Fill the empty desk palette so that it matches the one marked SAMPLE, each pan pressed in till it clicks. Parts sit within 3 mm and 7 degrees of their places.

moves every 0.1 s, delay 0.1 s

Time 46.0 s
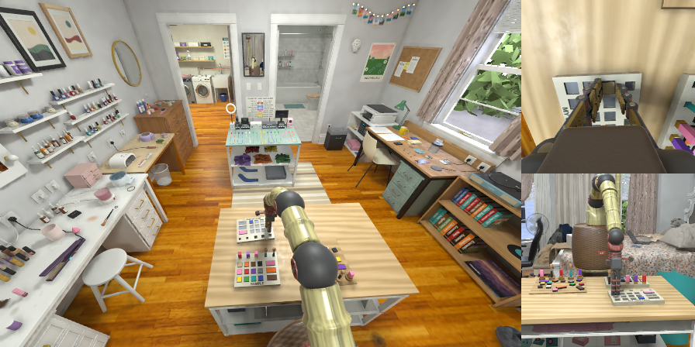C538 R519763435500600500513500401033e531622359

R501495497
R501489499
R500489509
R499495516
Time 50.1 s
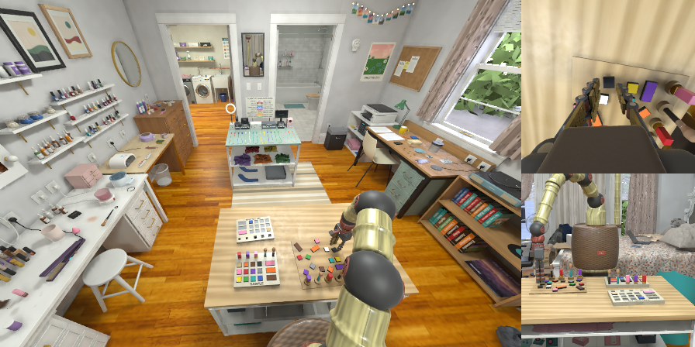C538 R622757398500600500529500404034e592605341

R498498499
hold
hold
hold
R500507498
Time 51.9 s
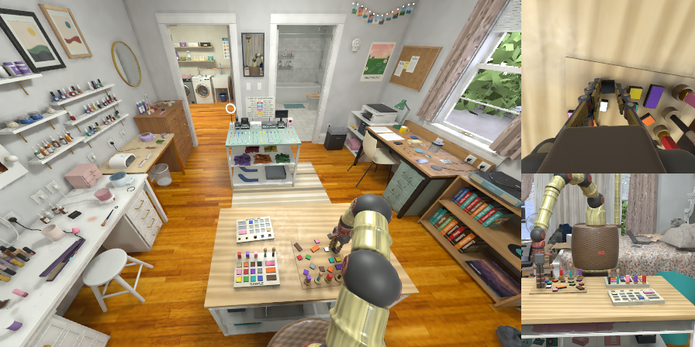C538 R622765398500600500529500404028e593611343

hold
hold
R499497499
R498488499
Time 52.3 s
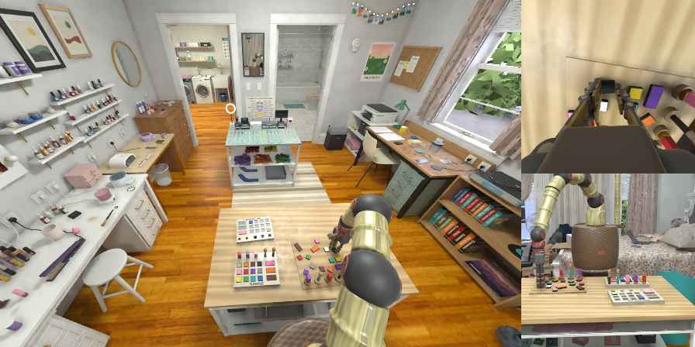C538 R622765398500600500529500404027e593611343

R495479500
R480476504500501500500
R462481508500502500500
R449488511
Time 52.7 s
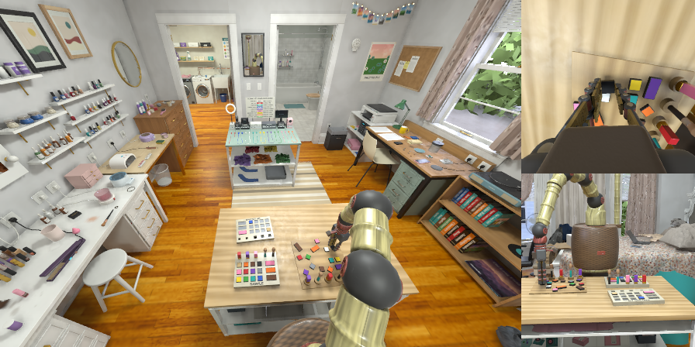C538 R619759399500600500529500404027e590606342

R444494513500502500500
R443497513
R443499513500502501500
R443498512
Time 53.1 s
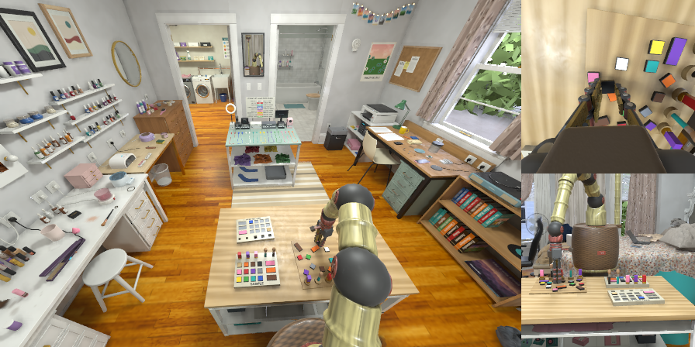C538 R598756404501600500526499403027e578602345

R443498512500502501500
R443498513
R443498513501502500500
R442498513501502500500
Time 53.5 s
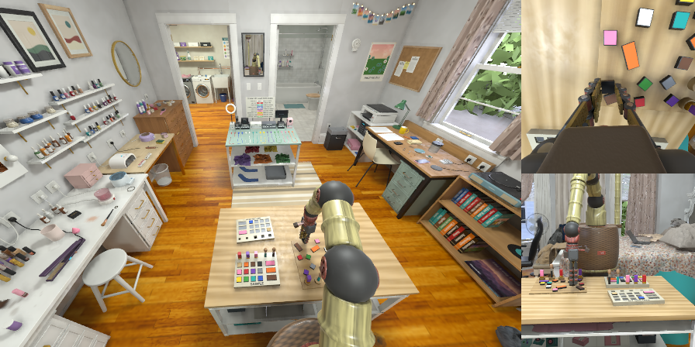C538 R572756410501600499524499403027e564602349

R442498512500502501500
R443498513500502501500
R444499513500502501500
R443498513501502500500
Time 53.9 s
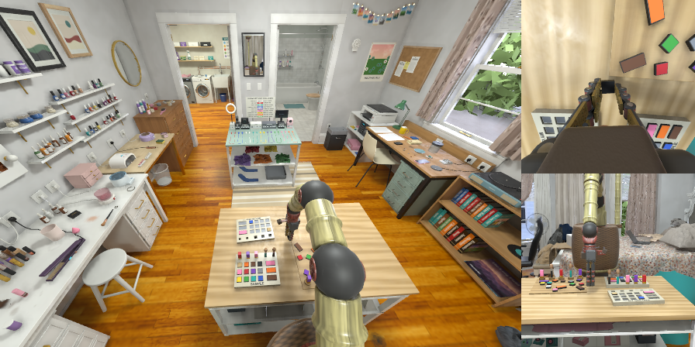C538 R549756415501600499521499402027e550604351

R443498513501502501500
R443498512500502501500
R443498513500502501500
R443498513
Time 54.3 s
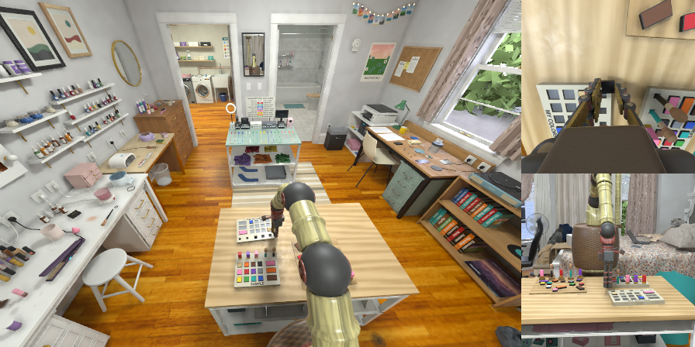C538 R526756421500600499518499402027e537607353

R443499513501502500500
R444499513
R445500512501502501500
R452502511501502501500
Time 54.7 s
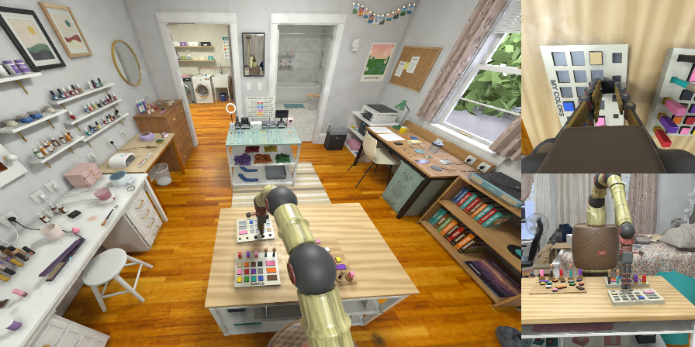C538 R505756426501600500516499401027e523613353

R462504509500502501500
R479506505
R493507501
R501504499501500501500
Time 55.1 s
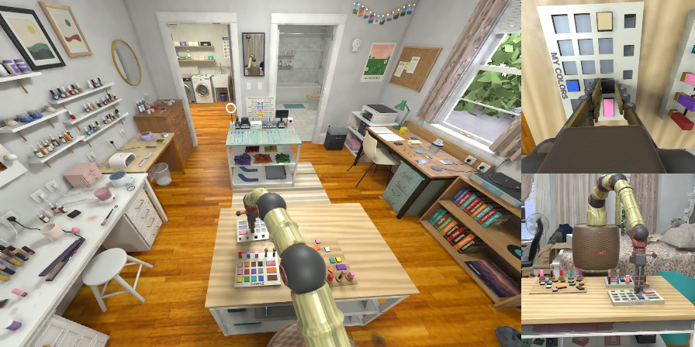C538 R489759430501600499513499401027e515621354

hold
hold
hold
hold
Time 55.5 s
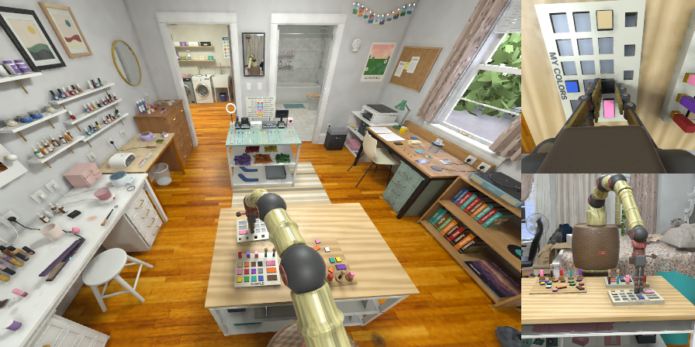C538 R489760430500600500513500401027e515621354

hold
R503498499
hold
R503498499
hold
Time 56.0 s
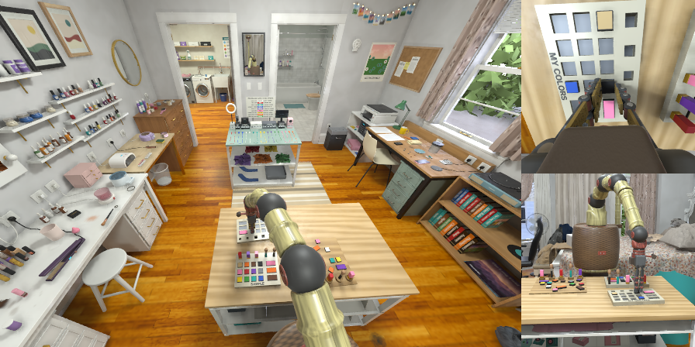C538 R490760430500600500513500401027e515621354

hold
hold
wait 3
R500500500
R500502500
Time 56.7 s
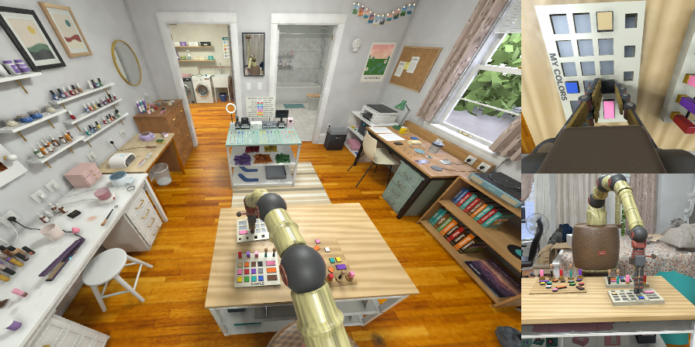C538 R490760430500600500513500401027e515621354

R500504499
R501505499
R501505499
R501504499
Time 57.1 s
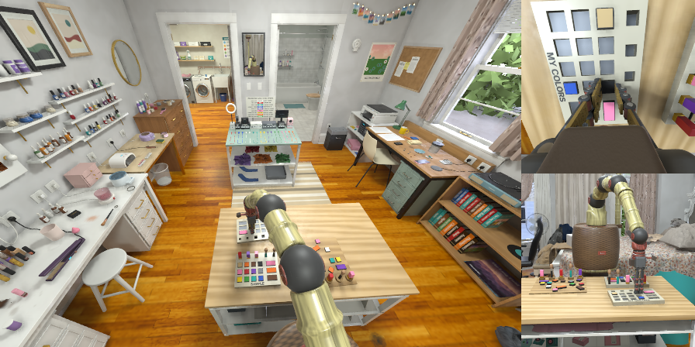C538 R489763430500600500513500401027e515623355

hold
hold
R501502499500500500510
R501502499500500500507
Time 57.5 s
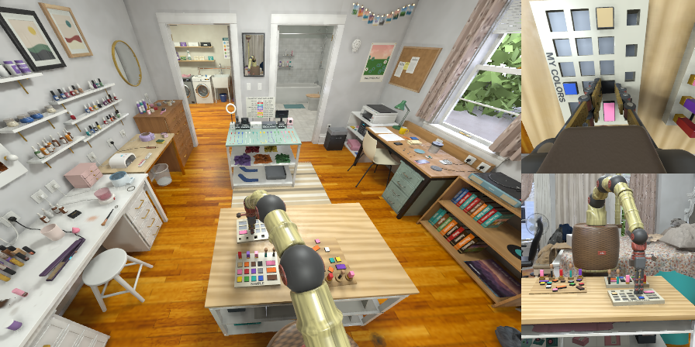C538 R489763431500600500513500401027e514624356

hold
hold
hold
hold
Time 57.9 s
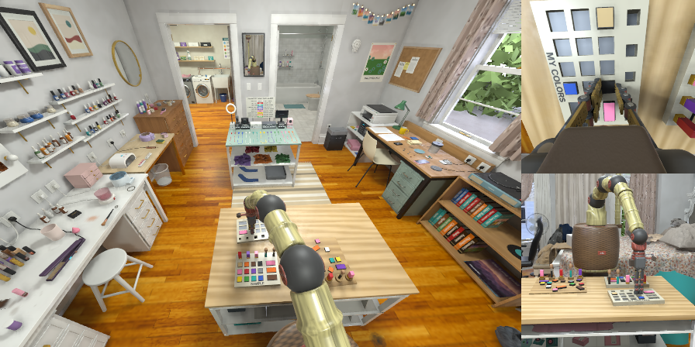C538 R489763431500600500513501401028e514624356

hold
hold
R501498498
R501491498
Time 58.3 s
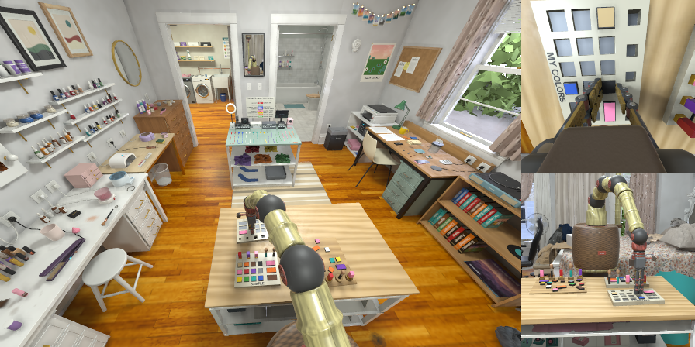C538 R489763431500600500513500401033e514624355

R501488504
R500490514
R501503515
R501515509
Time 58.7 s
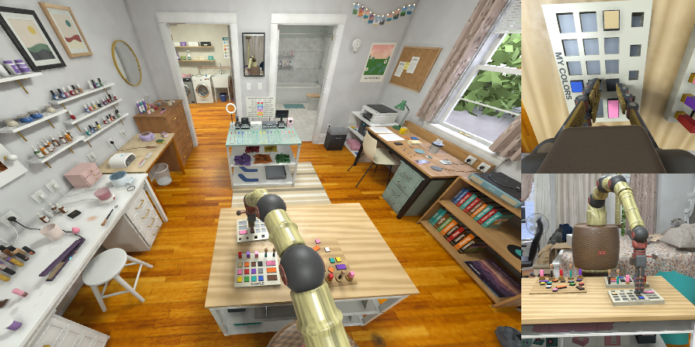C538 R489760434500600500513500401034e515623355

R501517501
R501515499
hold
hold
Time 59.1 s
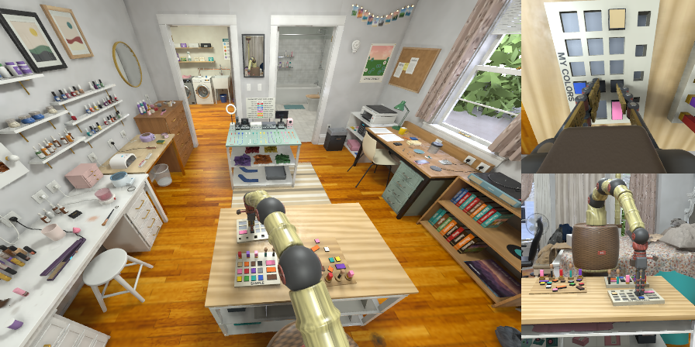C537 R488762437500600499514499401035e514630359

R503500498
R507486496
R522478487503501500500
R537474476
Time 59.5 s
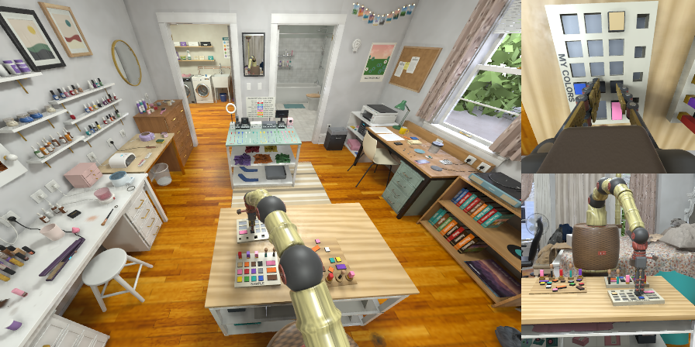C538 R490761435500600498513498401034e515627357

R548482467501501501500
R550491466500501500500
R551498468499502500500
R549500470
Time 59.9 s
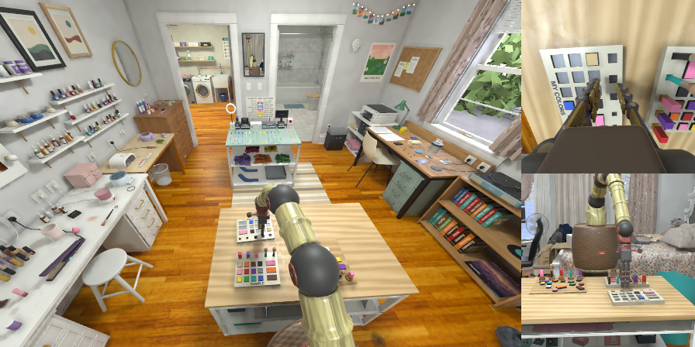C538 R506754424500600501512501401034e524610353

R549499470
R549499468499501499500
R550498468
R550498468
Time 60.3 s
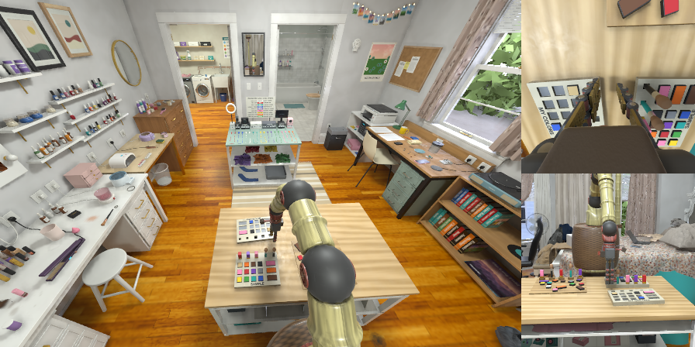C538 R526755412500600500510501401034e535601349

R550498469500501500500
R549498468500502500500
R549499468
R549498469499501499500
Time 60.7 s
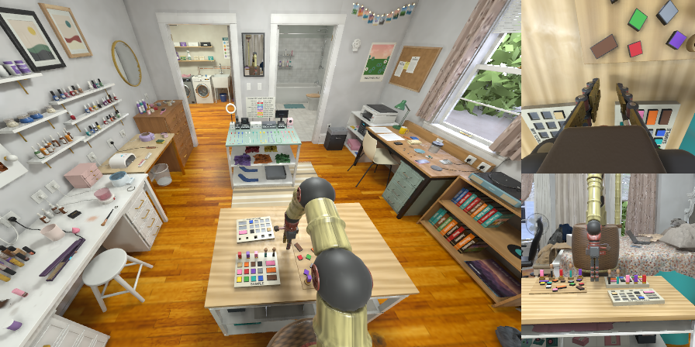C538 R548754398499600501508501400034e547595345

R549499468499501499500
R548498469
R548499468499501499500
R548498469500502499500
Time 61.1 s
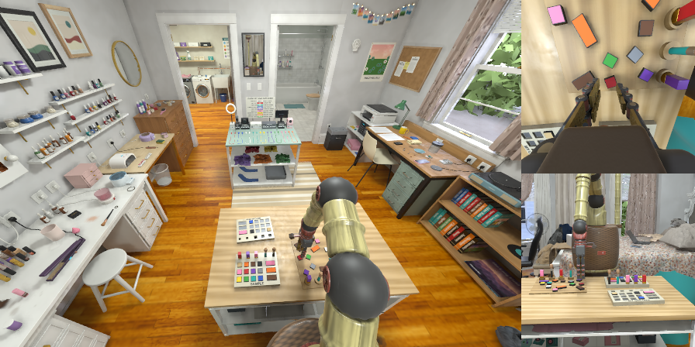C538 R568755386500600500507500400034e560592341

R549498469
R547499469500501500500
R542501472499501500500
R534503478
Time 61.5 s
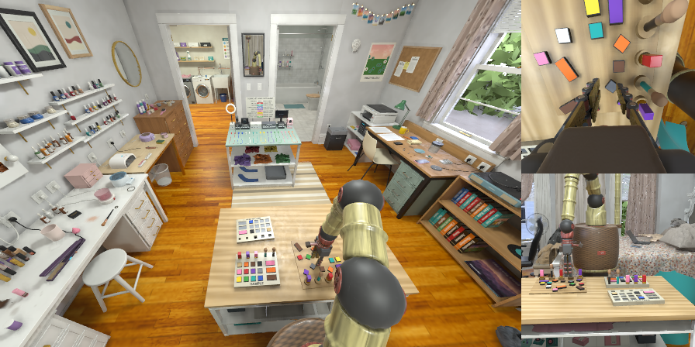C538 R588755374499600501505501400034e573590335

R520504487
R507505494
hold
hold
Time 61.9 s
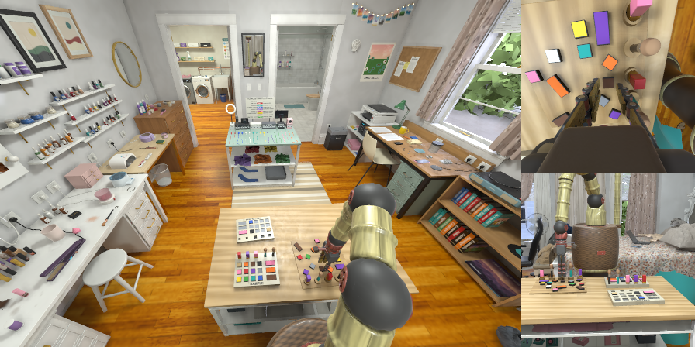C538 R595757369499600500504500400034e580591333

R499498499
hold
hold
hold
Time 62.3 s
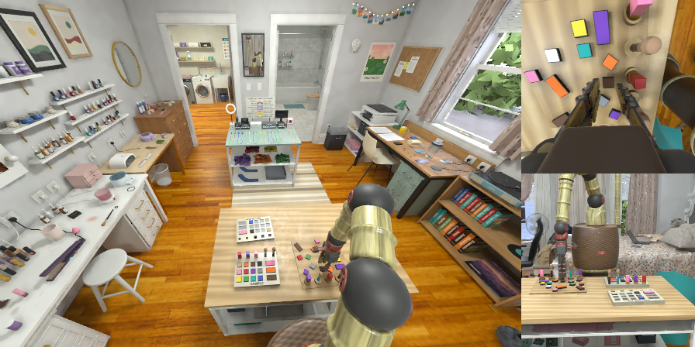C538 R595757369500600500504500400034e580591333

R498499499
hold
hold
R499498499
hold
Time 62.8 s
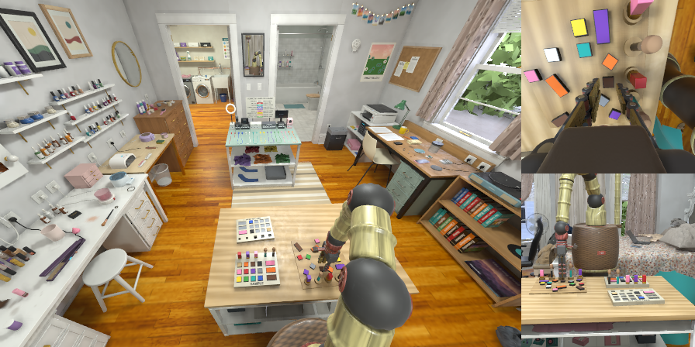C538 R594757369500600500504500400034e580591334

hold
R500508499
R500516498
R499519498
R499513499
R499506499
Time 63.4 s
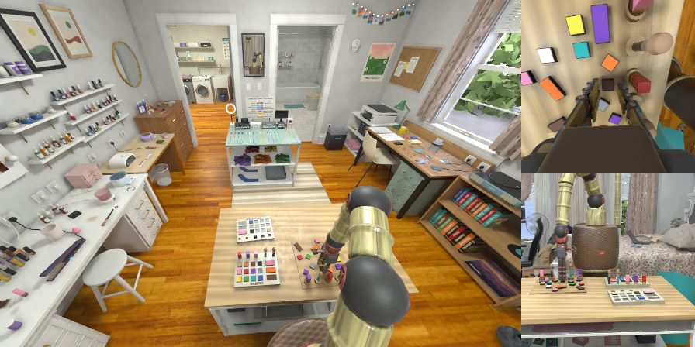C538 R595763369500600499504499400034e581596336

R499501498
hold
hold
R500498499500500500484
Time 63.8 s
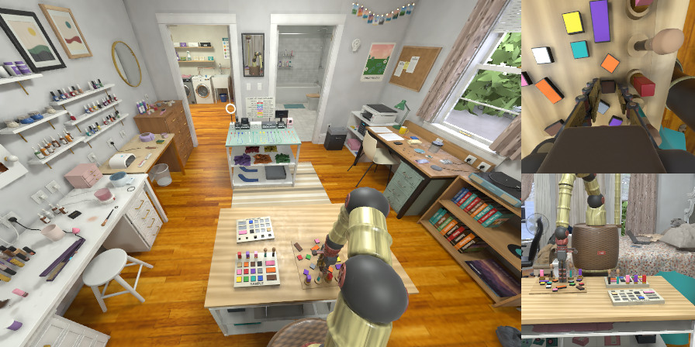C538 R594765369500600500504500400034e581598336

hold
hold
hold
hold
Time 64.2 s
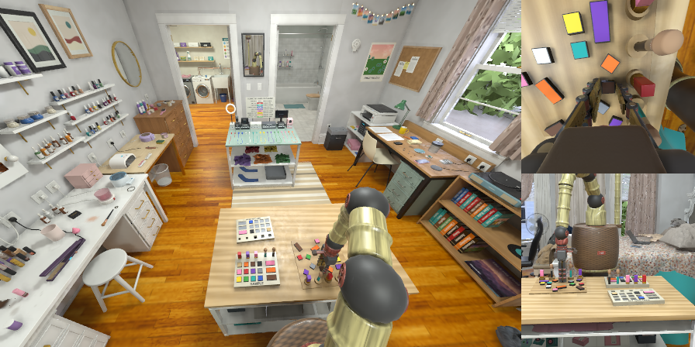C538 R595765369500600500504500400033e581598336

hold
hold
hold
R499497499
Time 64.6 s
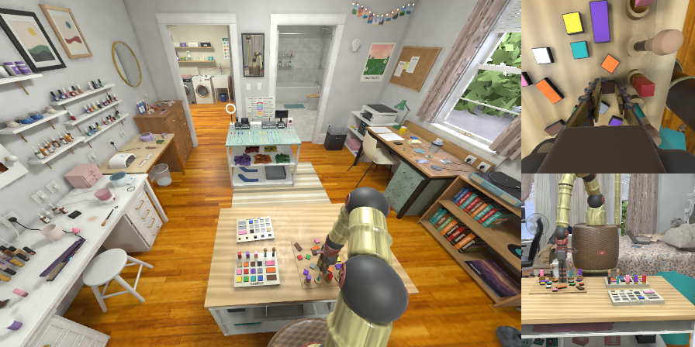C538 R595765369500600500504500400027e581598337

R498488500
R495479502
R483477511
R468482520500499500500
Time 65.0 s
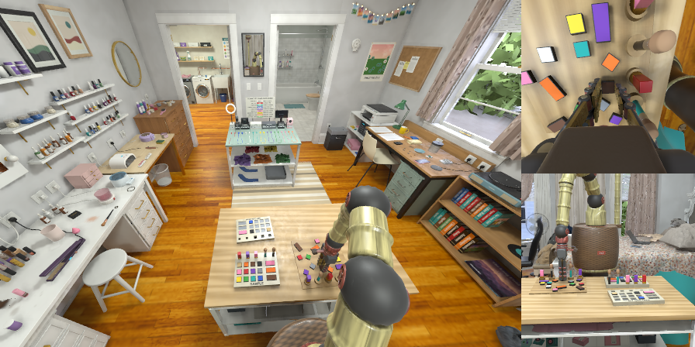C538 R594761369500600500504500400027e580594335

R456490527
R451494531500499500500
R450498532500498500500
R451498532
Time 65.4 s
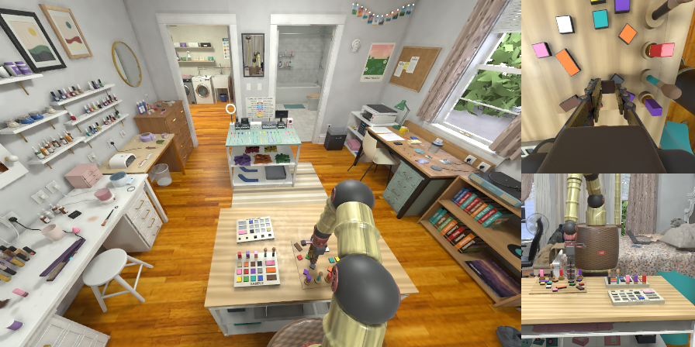C538 R581757378500600499505499400027e568592339

R451499530501499501500
R450498531501499501500
R450498531
R450498532501499501500
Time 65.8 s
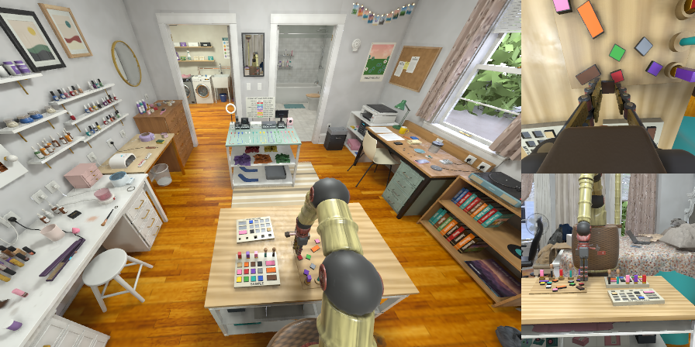C538 R558756393501600499508499400027e554595344

R450498532501499501500
R450499532501498501500
R451499532
R451499531501499500500
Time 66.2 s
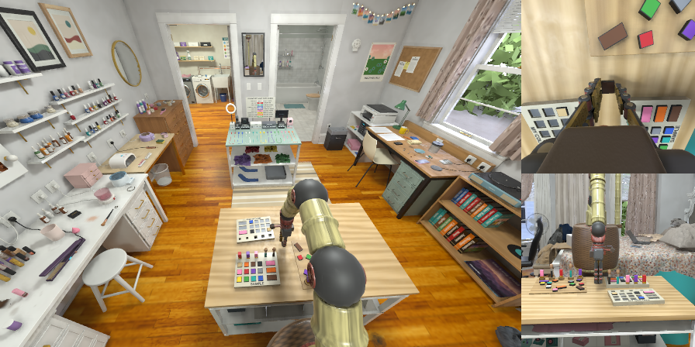C538 R541756404501600499509499400027e542600348

R451498532501499500500
R451498532
R451499531500499501500
R452500530500498501500
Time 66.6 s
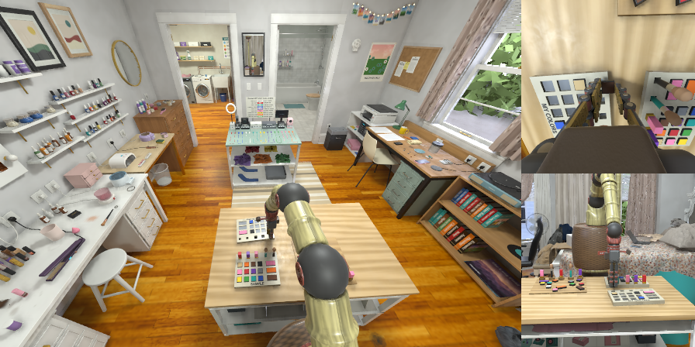C538 R518756419501600500511500401027e530607352

R458502527501498501500
R467504522
R482506512
R494507504
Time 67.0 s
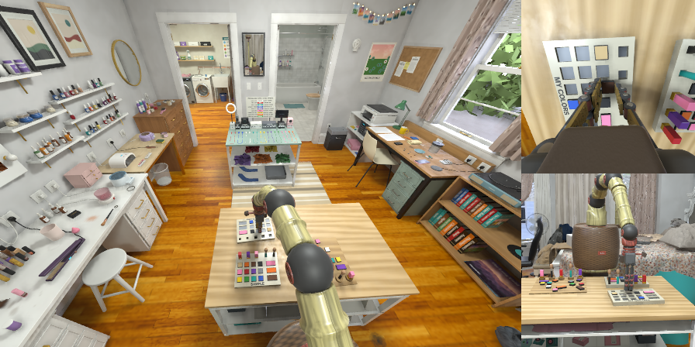C538 R501758430501600499513499401027e521618355

hold
hold
Re498506507
R501499499
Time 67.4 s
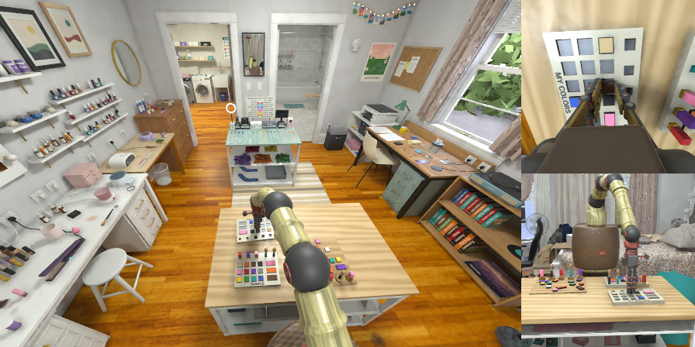C538 R499760431500600500513500401027e520620355

hold
hold
hold
hold
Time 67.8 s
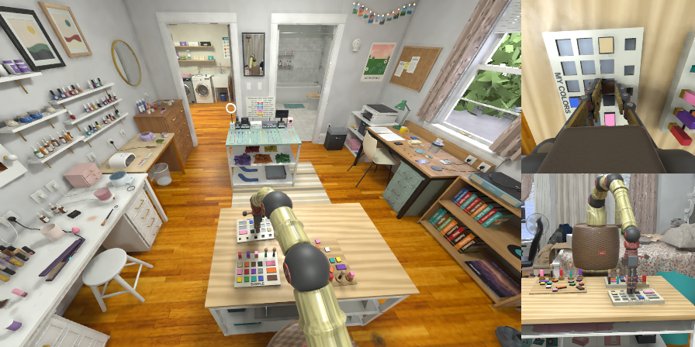C538 R499760431500600500513500401027e520620356

hold
hold
hold
R503498499
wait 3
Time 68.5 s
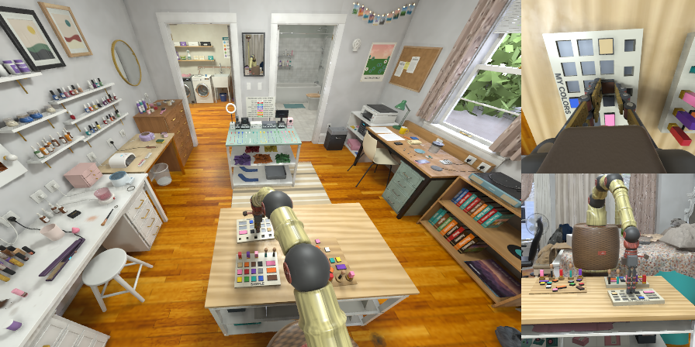C538 R499760431500600500513500401027e520620356

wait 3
R501500499500499500500
R500502499
R500504499
R501505500
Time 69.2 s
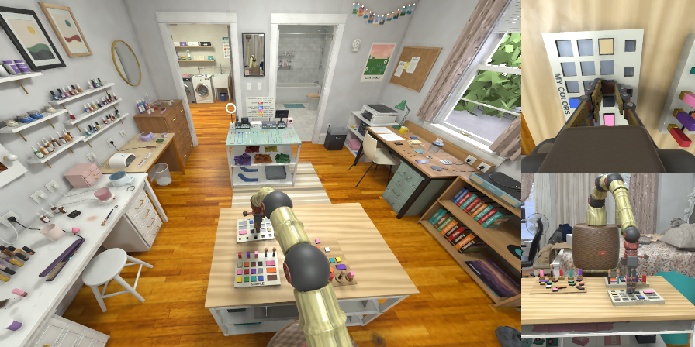C538 R499761431500600500514500401027e520621356

R501505499
R501504499
hold
hold
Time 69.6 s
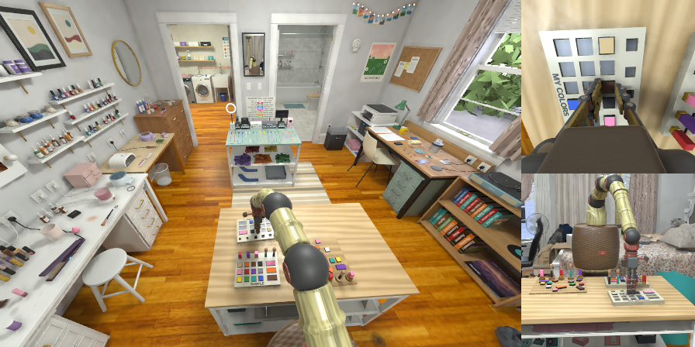C538 R499763431500600500514500401027e520623356

R501502499500500500510
R501502499500500500507
hold
hold
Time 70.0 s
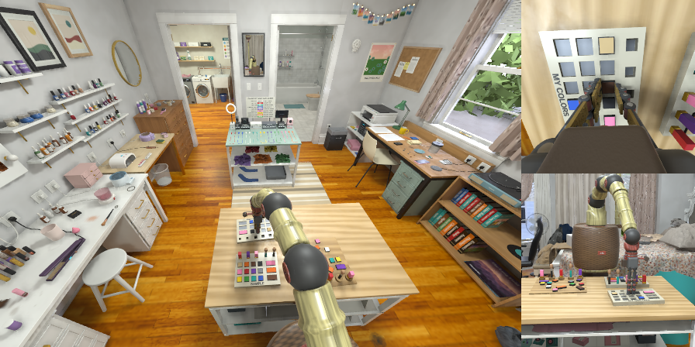C538 R499763432500600500514500401028e520623357

hold
hold
R502501498
R502495497
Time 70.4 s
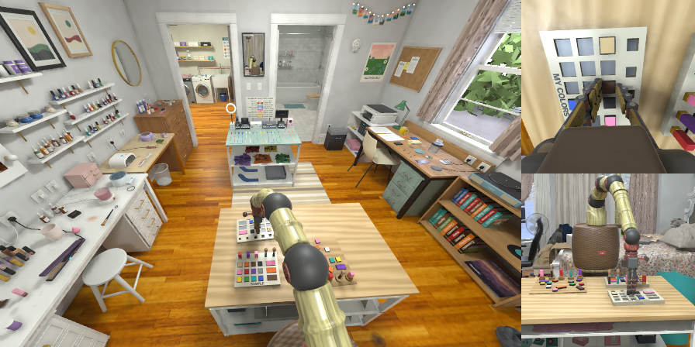C538 R499763432500600500514500401033e520623357

R501489499
R500488509
R499495516
R500509513
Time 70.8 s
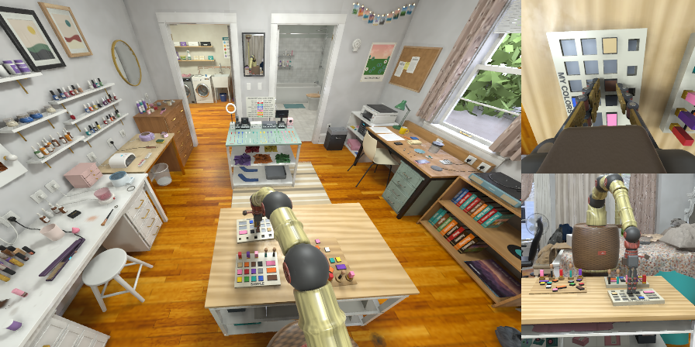C538 R499760434500600500514500401034e520621356

R501518505
R501515500
hold
hold
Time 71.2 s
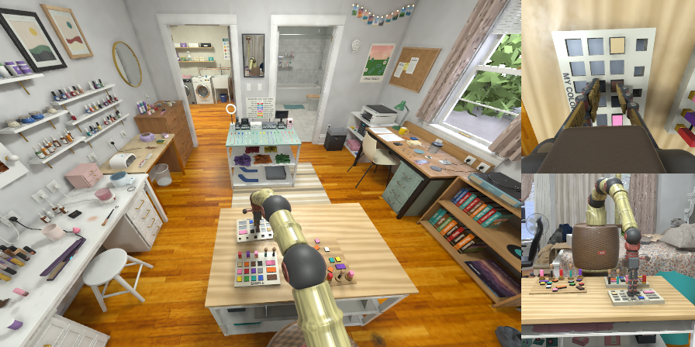C537 R498762439500600499514499401035e520628361

R503499498
R507485496
R523477489
R539474479
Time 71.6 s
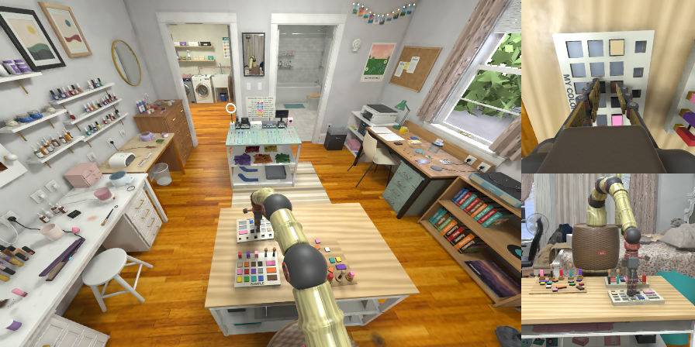C538 R499761436501600498514498401034e521626358

R551483471
R553492472
R553498474
R552500475
